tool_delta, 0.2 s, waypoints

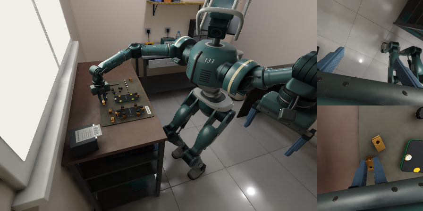R -344 614 804, 0 100 0, 82 0 58, 15. L 328 331 288, 0 100 0, -54 0 84, 110. Base. Camera 649, 2 62 78, 100 -4 0

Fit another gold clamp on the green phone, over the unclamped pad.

R500505497500500487494 B500500500
